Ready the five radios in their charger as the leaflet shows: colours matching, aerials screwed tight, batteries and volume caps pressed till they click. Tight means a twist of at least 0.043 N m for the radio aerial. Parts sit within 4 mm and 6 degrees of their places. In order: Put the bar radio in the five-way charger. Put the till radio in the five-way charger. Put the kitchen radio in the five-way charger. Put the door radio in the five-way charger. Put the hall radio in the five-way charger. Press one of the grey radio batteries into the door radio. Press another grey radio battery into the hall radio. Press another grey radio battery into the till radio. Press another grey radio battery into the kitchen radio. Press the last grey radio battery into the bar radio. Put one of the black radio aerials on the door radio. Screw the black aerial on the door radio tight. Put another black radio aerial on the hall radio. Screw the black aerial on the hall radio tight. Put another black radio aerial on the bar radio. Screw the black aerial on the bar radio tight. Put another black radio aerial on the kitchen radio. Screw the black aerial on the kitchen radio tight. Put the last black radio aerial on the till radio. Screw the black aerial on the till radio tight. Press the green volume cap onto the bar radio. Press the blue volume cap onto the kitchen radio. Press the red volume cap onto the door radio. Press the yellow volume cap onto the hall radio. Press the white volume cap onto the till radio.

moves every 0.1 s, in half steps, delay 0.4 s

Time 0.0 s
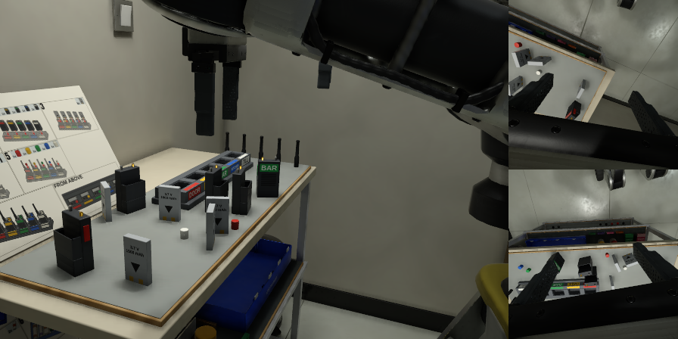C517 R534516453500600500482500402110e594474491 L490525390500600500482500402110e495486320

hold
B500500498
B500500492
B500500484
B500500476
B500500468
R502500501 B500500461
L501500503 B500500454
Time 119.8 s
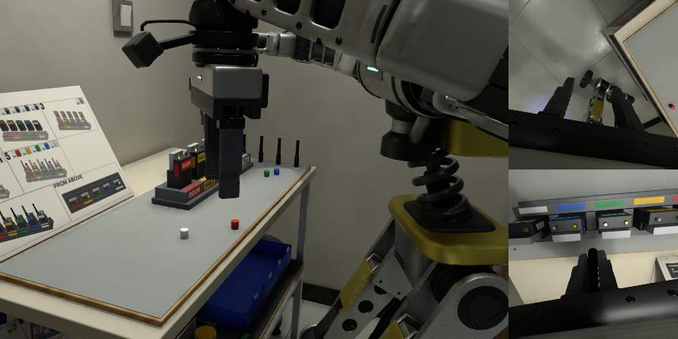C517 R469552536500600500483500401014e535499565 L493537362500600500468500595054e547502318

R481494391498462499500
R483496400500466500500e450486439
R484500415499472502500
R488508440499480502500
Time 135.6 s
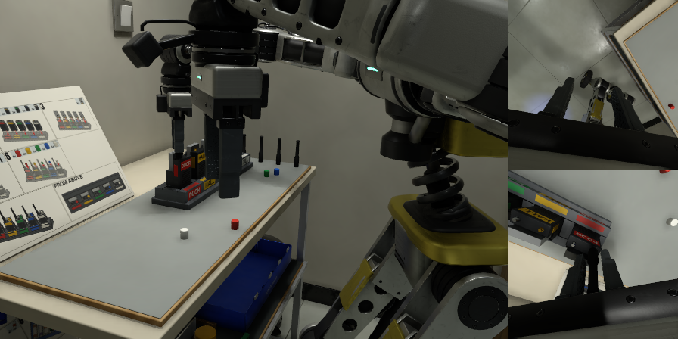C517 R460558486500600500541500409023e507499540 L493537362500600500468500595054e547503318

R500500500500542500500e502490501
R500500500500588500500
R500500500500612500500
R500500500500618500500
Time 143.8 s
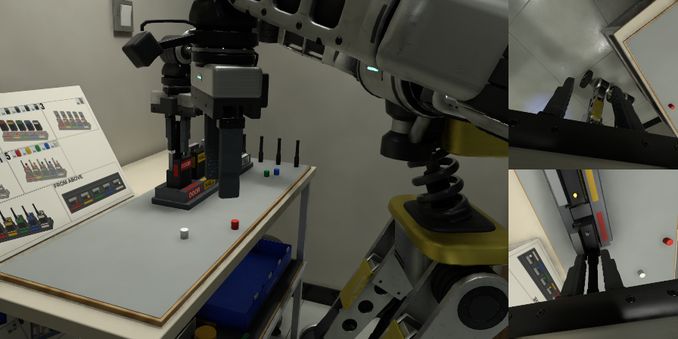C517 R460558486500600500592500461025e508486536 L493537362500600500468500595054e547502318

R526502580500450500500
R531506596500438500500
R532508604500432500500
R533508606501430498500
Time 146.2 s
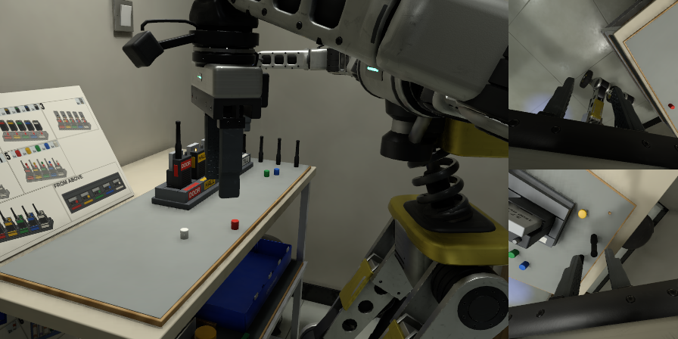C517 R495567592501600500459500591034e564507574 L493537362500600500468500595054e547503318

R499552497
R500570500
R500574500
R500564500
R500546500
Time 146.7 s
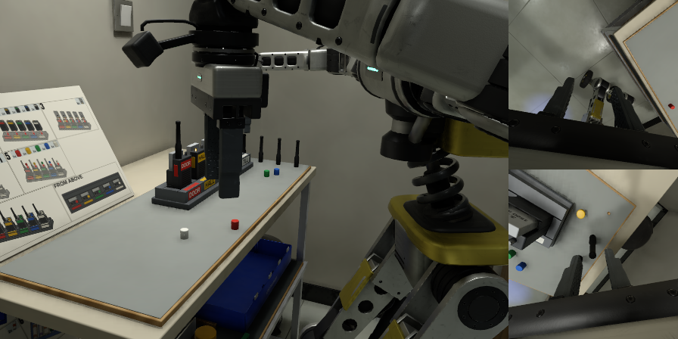C517 R495569592500600500459500591034e564507574 L493537362500600500468500595054e547503318

R500522500
hold
R500500500
R500500500499500502466
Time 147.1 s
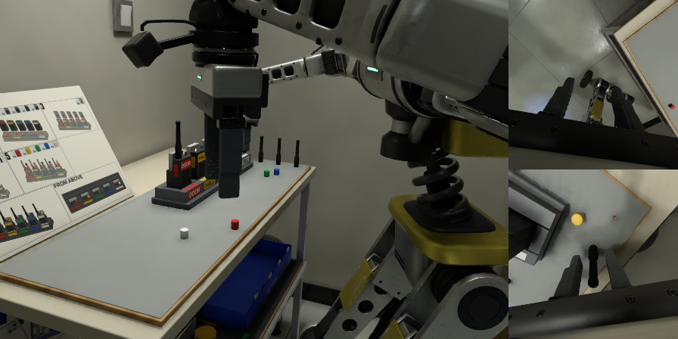C517 R495584592501600500459500591034e561508574 L493537362500600500468500595054e547503318

hold
hold
hold
hold
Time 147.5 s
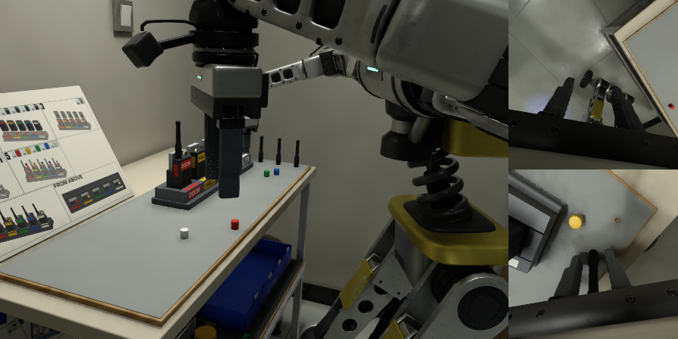C517 R495587592500600500459500591034e560508574 L493537362500600500468500595054e547503318

hold
R501472498500496500500
R498442493500490500500
R493420474501474498500
R485414454501456498500
R483408443501444498500
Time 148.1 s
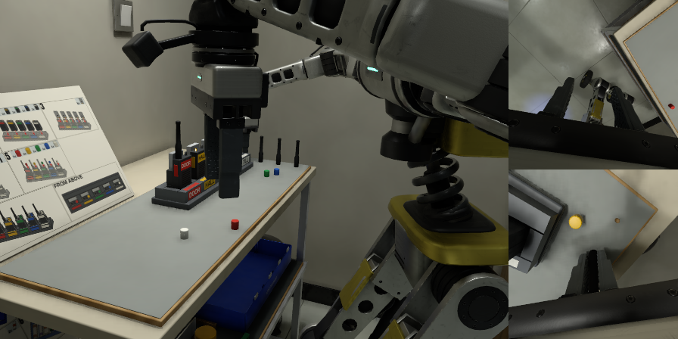C517 R495587592500600500459500591014e561508574 L493537362500600500468500595054e547503318

R482408440500440500500
R481422442500440500500
R481440442498442499500
R479464430499430497500
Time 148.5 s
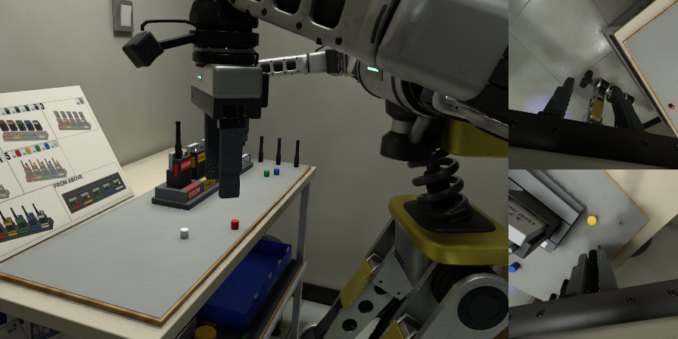C517 R493571586500600500442500582014e564507574 L493537362500600500468500595054e547503318

R474482416500416500500
R470494402500404500500e459476489
R467496394500394500500
R465494391500390500500
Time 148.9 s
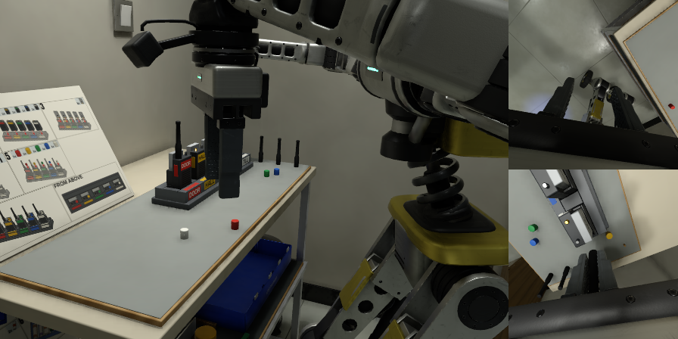C517 R489554574500600500413500549014e561505574 L493537362500600500468500595054e547503318

R467496392498390499500
R467494392498390499500
R467496392500390500500
R466496389500390500500e426478458
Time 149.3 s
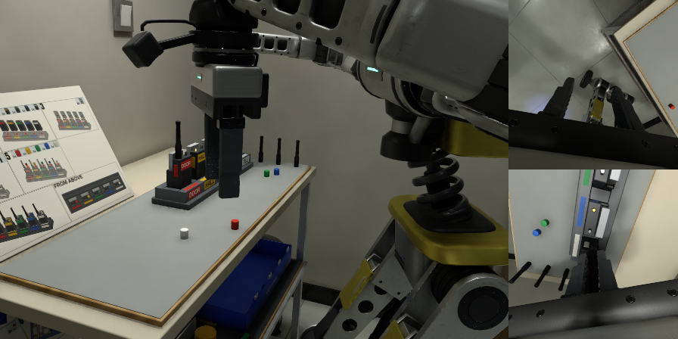C517 R481552551500600501404500471014e549499571 L493537362500600500468500595054e547503318

R467494392498392499500e426478452
R471496404498404499500e436484453
R474500420499418502500
R483510443499442502500
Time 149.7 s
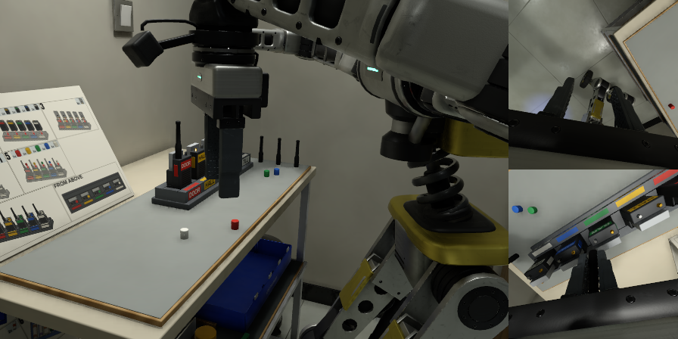C517 R475551530500600500448501415014e537497566 L493537362500600500468500595054e547503318

R490520464500464500500
R495516485500484500500
R497506497
hold
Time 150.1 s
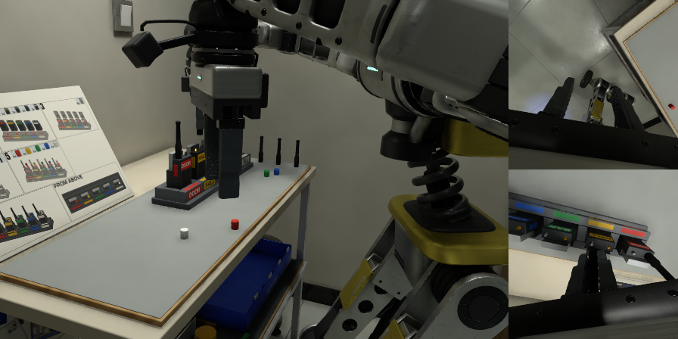C517 R469550509500600500517500401014e523493556 L493537362500600500468500595054e547502318

R500500500500500500500
R500502500
R502508501
R502514501
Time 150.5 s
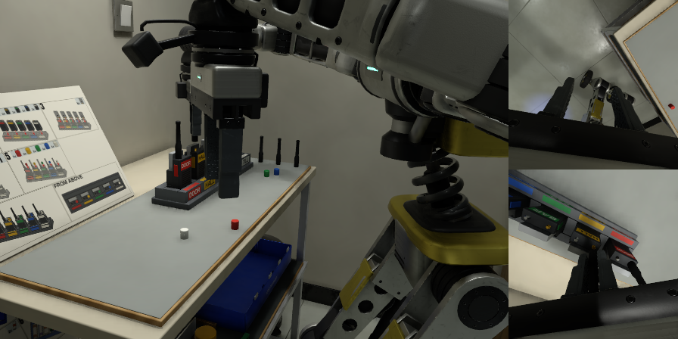C517 R467553505500600500533500406014e520494553 L493537362500600500468500595054e547502318

R500518500
R500518500
R500516500
R500514500
R500510500
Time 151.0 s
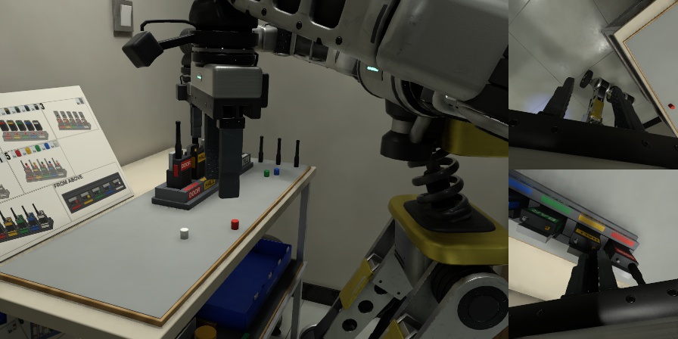C517 R467555505500600500533500406014e520495554 L493537362500600500468500595054e547502318

R499510502
hold
hold
R498506499500548500500
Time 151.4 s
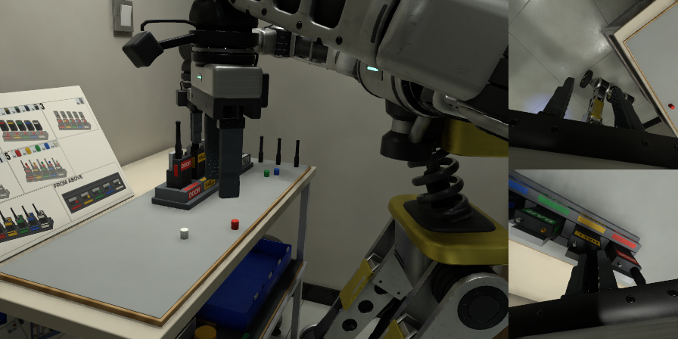C517 R467558505500600500533500406014e519496554 L493537362500600500468500595054e547502318

R499506497500598500500e502494501
R499506497500620500500
R499506497499614502500
R498506499500572500500
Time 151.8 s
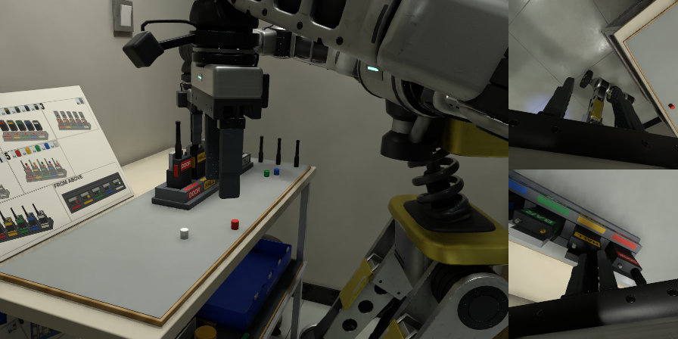C517 R467558505500600500533500406014e519496554 L493537362500600500468500595054e547502318

hold
hold
R500506500499502502500
hold
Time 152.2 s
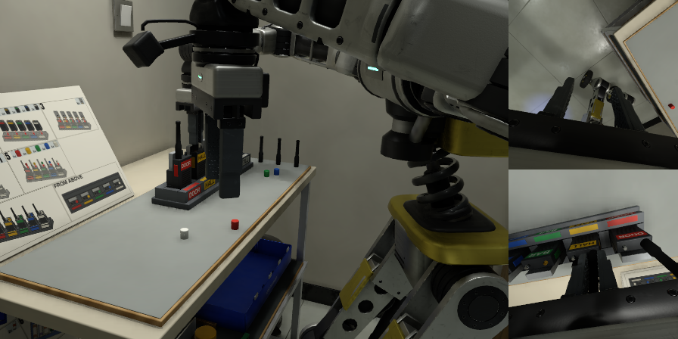C517 R467558504500600500458500409014e519495553 L493537362500600500468500595054e547502318

hold
R498506499500546500500e499494497
R496506499500594500500
R496506499500614500500
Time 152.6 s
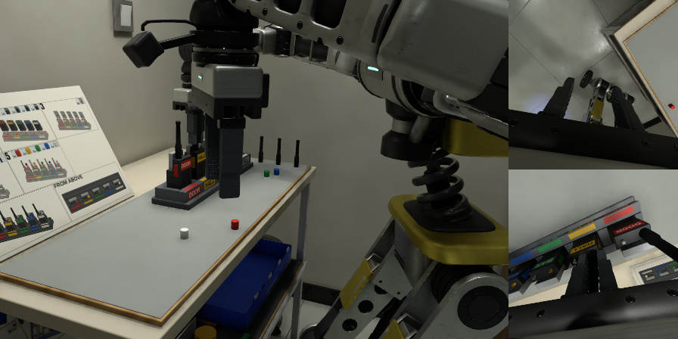C517 R467558504500600500448500415014e519495553 L493537362500600500468500595054e547502318

R498506499500614500500
R497506501499614502500e501492498
R497506501499616502500
R496506500498616499500
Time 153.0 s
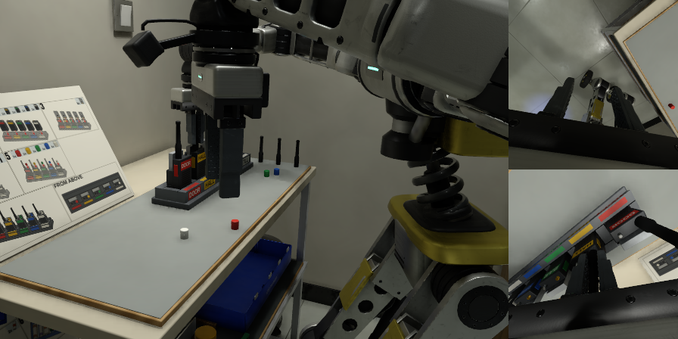C517 R467558504500600500423500437014e519494553 L494537362500600500468500595054e547502318

R496506500498616499500
R497506501500616500500e501490498
R497506501500616500500
R497506501500614500500
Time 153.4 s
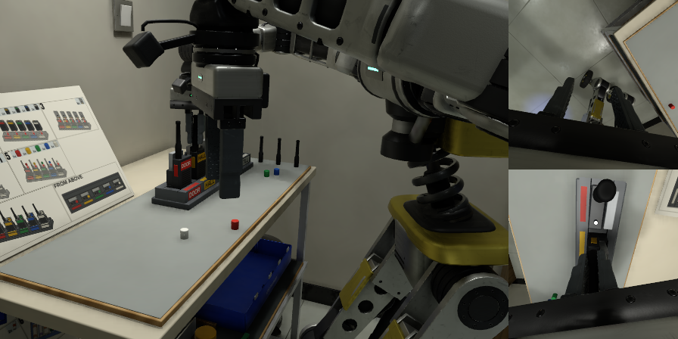C517 R467558504500600500403500526014e519493552 L494537362500600500468500595054e547503318

R499504502500614500500
R499504502499616502500e503490499
R499504502500616500500
R499504502500616500500
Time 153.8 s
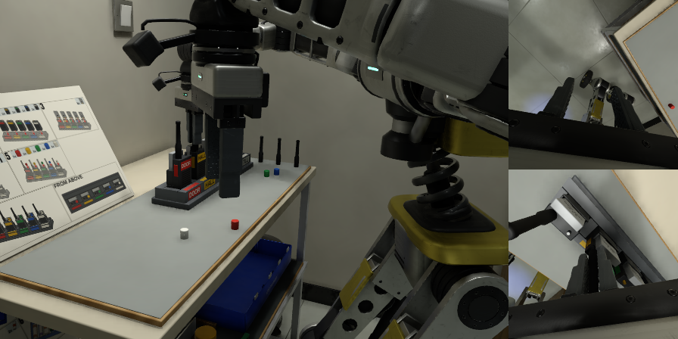C517 R466558504500600500447500585014e519491552 L493537362500600500468500595054e547502318

R499504502500616500500
R501504503500616500500e503488499
R502504501500614500500
R502504501500614500500
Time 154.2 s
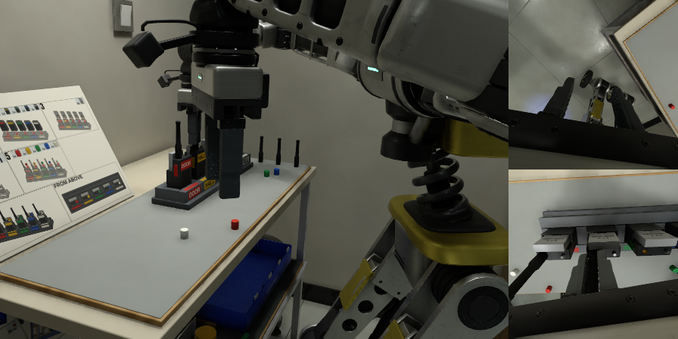C517 R466558505500600500528500596014e519490552 L494537362500600500468500595054e547503318

R500504500500616500500
R500504500500616500500e501488496
R500504500500608500500
R500504500500568500500
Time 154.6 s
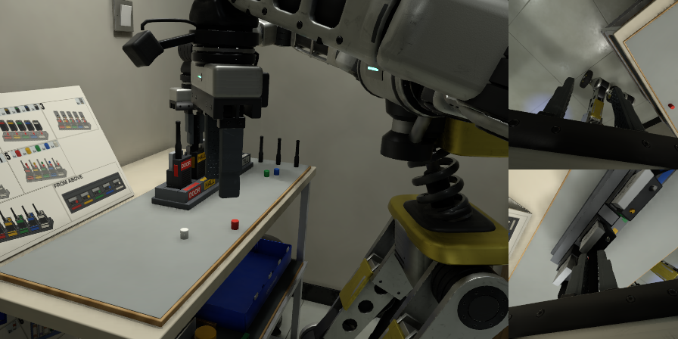C517 R467558505500600500590500543014e520488551 L493537362500600500468500595054e547502318

R500504500499526502500
hold
hold
R500500500500500500500
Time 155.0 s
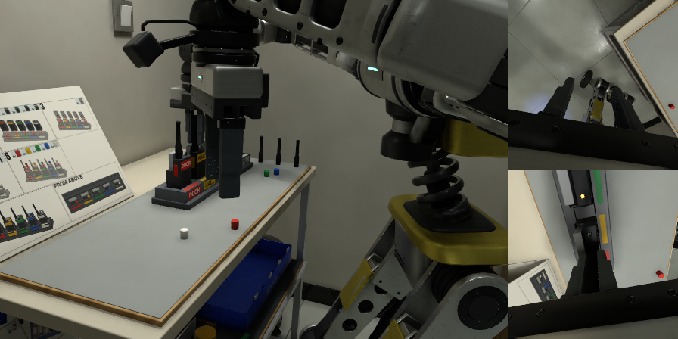C517 R467558505500600500593500463014e520486551 L493537362500600500468500595054e547502318

hold
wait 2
R500500500500500500510
hold
R500500500500496500500
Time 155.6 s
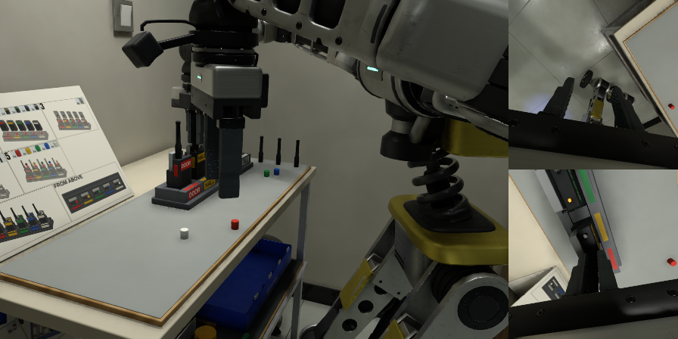C517 R467558505500600500588500452014e520485551 L493537362500600500468500595054e547502318

R498502499500460500500
R497504501500414500500
R497502501500388500500
R497500501500382500500
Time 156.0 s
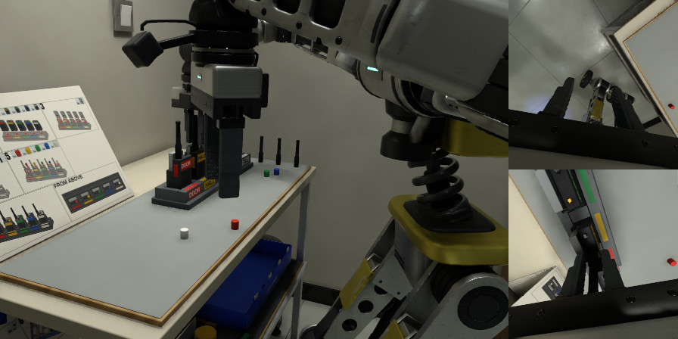C517 R467558505500600500588500453024e520485551 L493537362500600500468500595054e547502318

R498500499500380500500e496506499
R498500499500380500500
R497498497500380500500
R499500497500380500500
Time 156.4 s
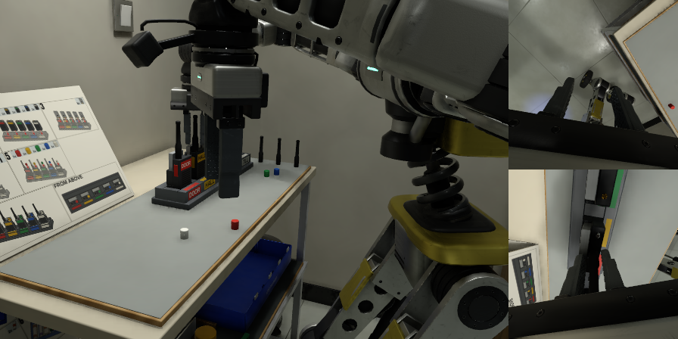C517 R467559505500600500599500514024e520488551 L493537362500600500468500595054e547502318

R499500497500380500500
R501500498500380500500e501504503
R501500498500380500500
R501500498499380502500
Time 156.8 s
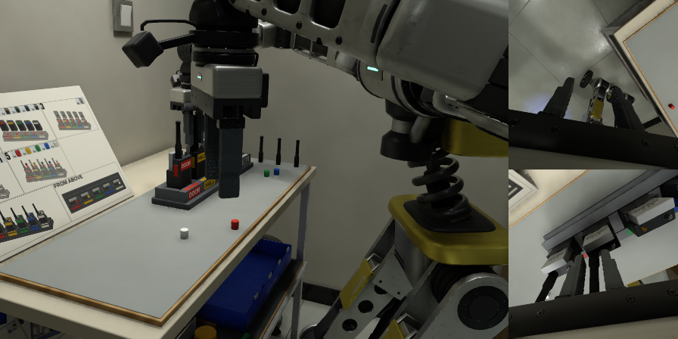C517 R466559505500600500551500586024e519490552 L493537362500600500468500595054e547502318

R501500498499380502500
R501500498500380500500e498504499
R503500499500380500500
R503498499500380500500
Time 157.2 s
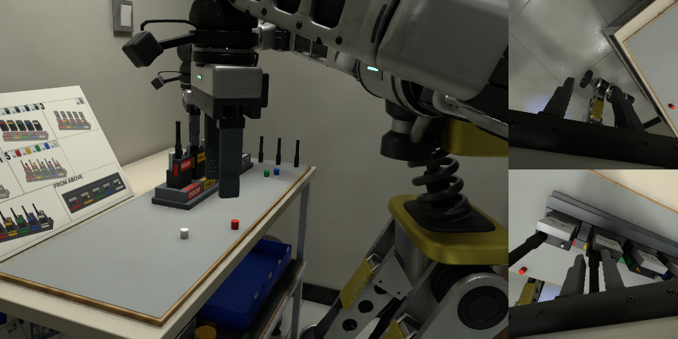C517 R466559504500600500465500594024e519491552 L493537362500600500468500595054e547502318

R502500501500380500500
R502500501500380500500e503502503
R502500501500380500500
R502500501500380500500
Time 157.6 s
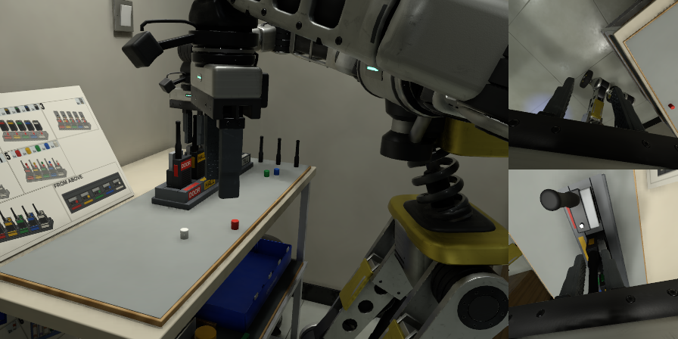C517 R467558504500600500405500532024e519493552 L493537362500600500468500595054e547502318

R501500503500380500500
R501500503500380500500e503500503
R502500501500380500500
R500500500500380500500
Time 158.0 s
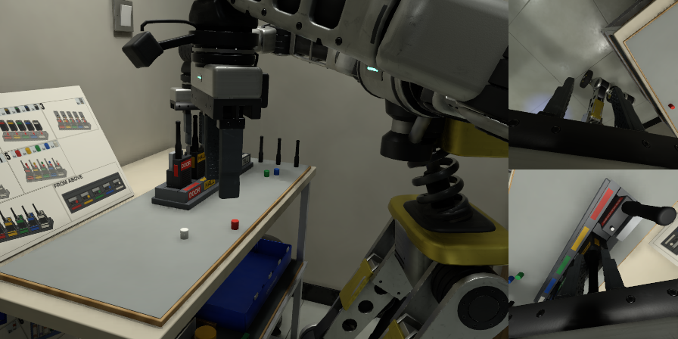C517 R467558504500600500422500437024e519495553 L493537362500600500468500595054e547503318

R499500502500380500500
R499500504499382502486
R499500502502420501500
R500500500502468501500
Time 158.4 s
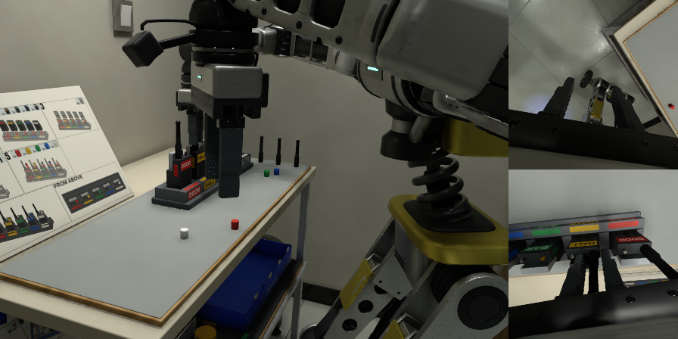C517 R467558504500600500489500401024e520495554 L493537362500600500468500595054e547502318

R500500500500494500500
R499500502500502500495
R500500500500540500500e501488498
R501500498500588500500
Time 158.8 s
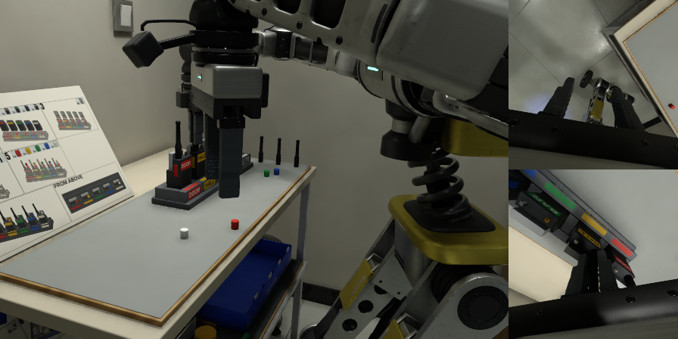C517 R467558505500600500555500416014e519497554 L493537362500600500468500595054e547502318

R501500498500614500500
R501500498500618500500
R501500498500620500500
R499500497500620500500e501488498
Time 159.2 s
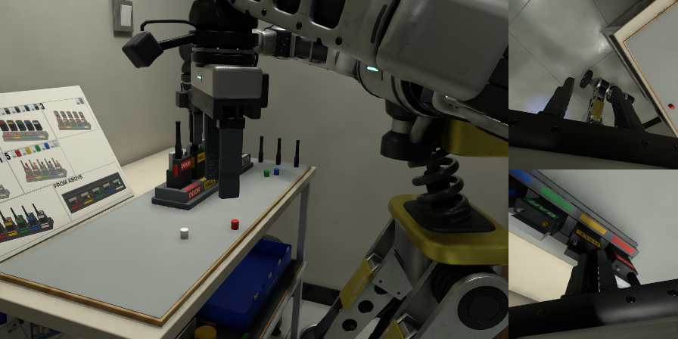C517 R467558505500600500537500407014e520497554 L493537362500600500468500595054e547502318

R499500497498620499500
R499500497498620499500
R498500499500620500500
R498500499500620500500e501490498
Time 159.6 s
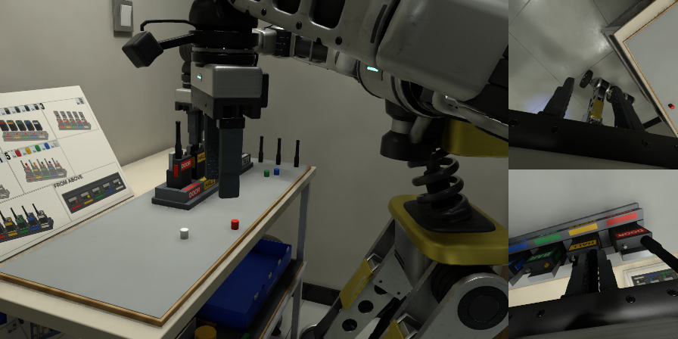C517 R467558504500600500452500413014e519496554 L493537362500600500468500595054e547503318

R498500499500620500500
R496500499500620500500
R497500501500620500500
R497500501499620502500e503488499
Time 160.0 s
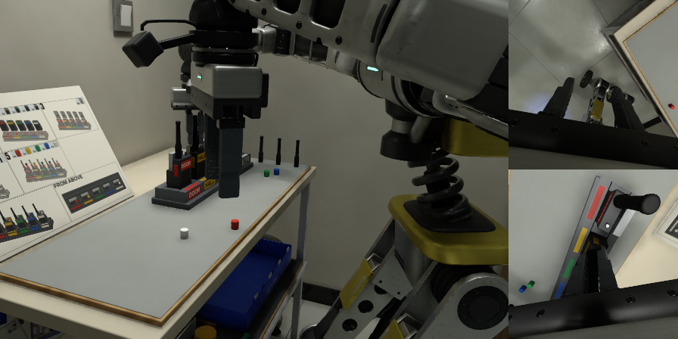C517 R467558504500600500402500482014e519494553 L493537362500600500468500595054e547502318

R497500501499620502500
R497500501499620502500
R497500501499620502500
R499500502500620500500
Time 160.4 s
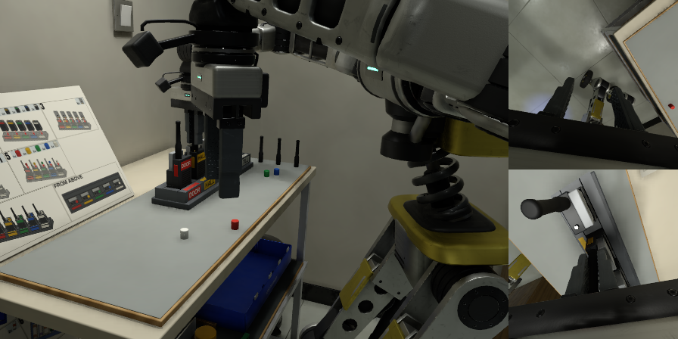C517 R467558504501600500424500566014e519493552 L493537362500600500468500595054e547502318

R499500502500620500500e503488499
R499502502500620500500
R501502503500620500500
R501502503500620500500e503488499
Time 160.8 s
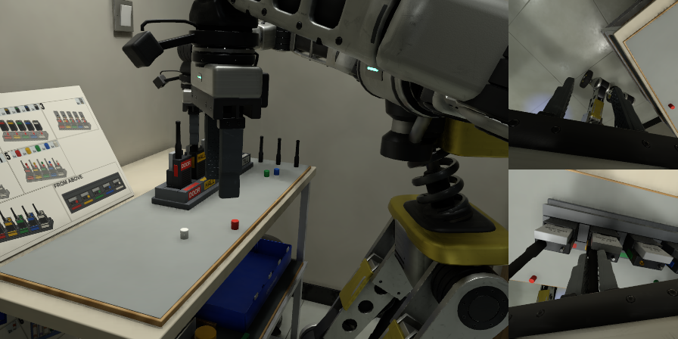C517 R466558505500600500504500600014e519491552 L493537362500600500468500595054e547503318

R502502501500620500500
R502502501500620500500
R502502501500622500500
R502502501500618500500e501488496
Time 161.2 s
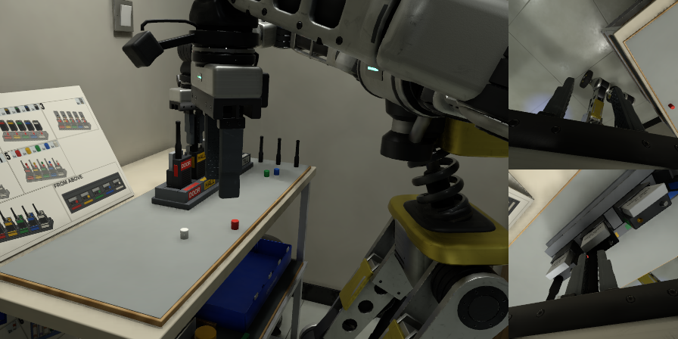C517 R466558505500600500580500560014e519489552 L493537362500600500468500595054e547502318

R500502500500580500500
R500502500500532500500
hold
hold
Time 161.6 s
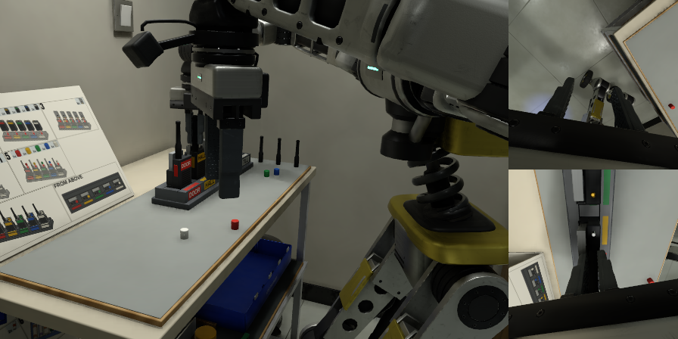C517 R467558505500600500597500475014e520487551 L493537362500600500468500595054e547502318

R499500502500500500510
R499500502500500500509
hold
hold
R501500498500482500500
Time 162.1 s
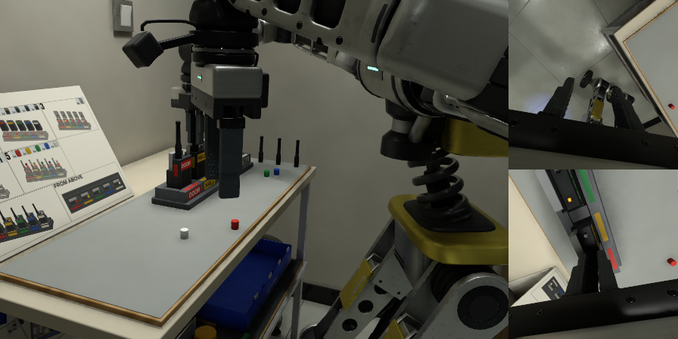C517 R467558505500600500588500452014e520486551 L493537362500600500468500595054e547502318

R498500499500436500500
R498500499500398500500
R497500501500382500500
R498500499500380500500e499508502
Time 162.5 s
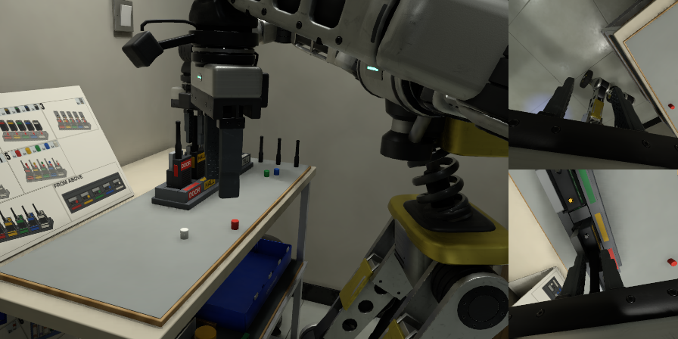C517 R467558505500600500588500452023e520486551 L493537362500600500468500595054e547502318

R498500499500380500500
R498498499500380500500
R498500499500380500500e499506502
R499502497500380500500
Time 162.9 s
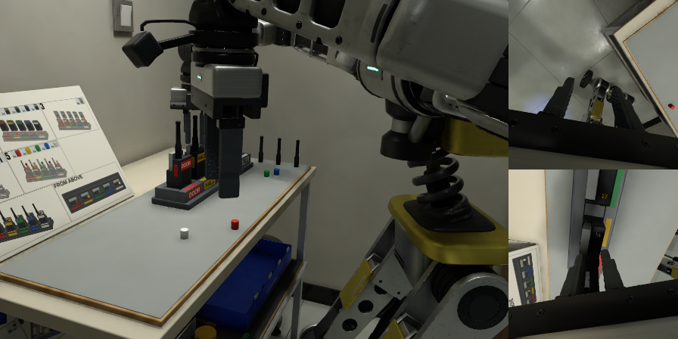C517 R467558505500600500599500514023e519488551 L493537362500600500468500595054e547502318

R499500497500380500500
R501500498500380500500
R501500498500380500500e501506503
R501500498500380500500
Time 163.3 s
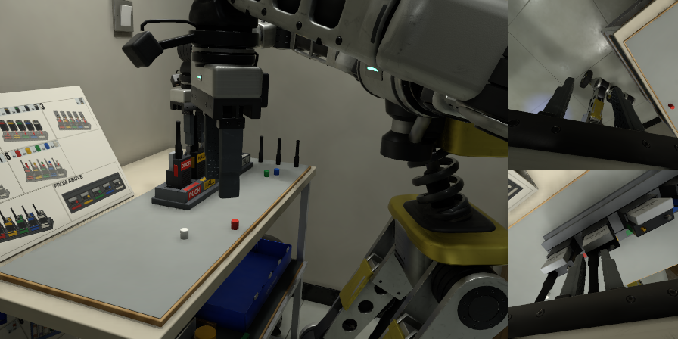C517 R466558505500600500551500586023e519490552 L493537362500600500468500595054e547502318

R501498498500380500500
R503500499500380500500
R503500499500380500500e501504503
R503500499500380500500
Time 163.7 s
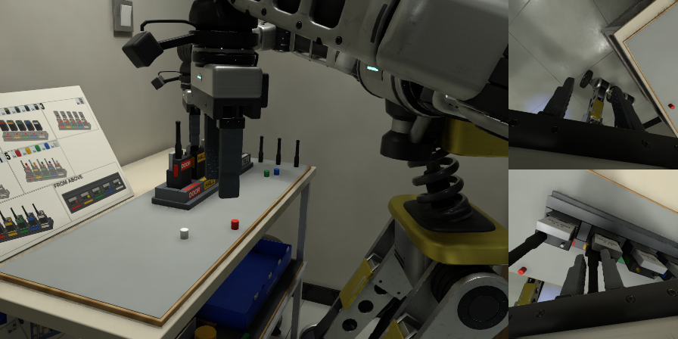C517 R466559504500600500465500594023e519492552 L493537362500600500468500595054e547502318

R502500501500380500500
R502500501500380500500e501506503
R502500501500380500500
R502500501500380500500
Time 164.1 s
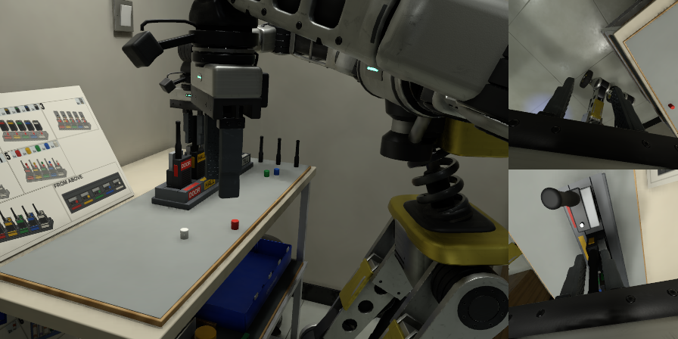C517 R467558504500600500405500532023e519493553 L493537362500600500468500595054e547502318

R501500503500380500500e501506503
R501500503500380500500
R499500502500380500500
R499500502500380500500e500502500
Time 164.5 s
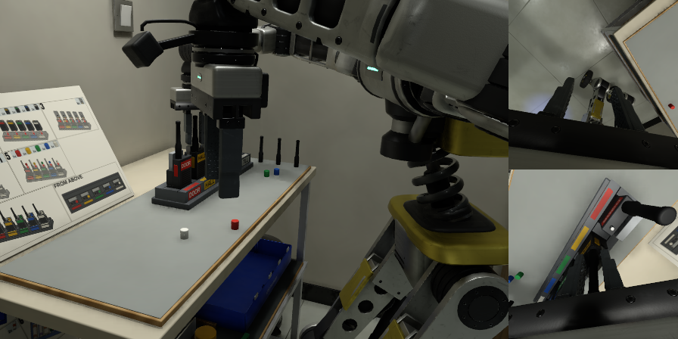C517 R467558504500600500416500446023e519495553 L493537362500600500468500595054e547502318

R499500502502380501500
R499500502502398501487
R500500500500444500500
hold
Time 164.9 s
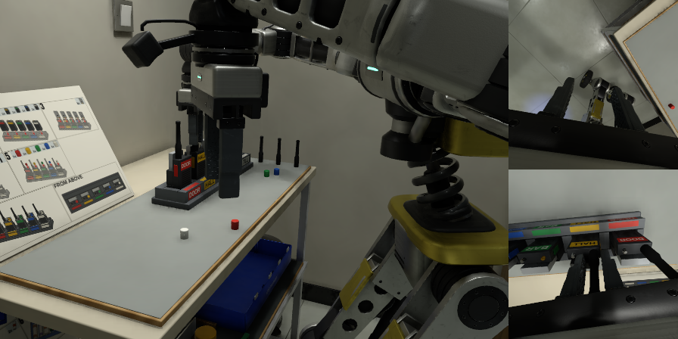C517 R467558504500600499489499401023e520496554 L493537362500600500468500595054e547502318

hold
R500500500500518500500
R500500500500564500495
R501500498500604500500e499490497
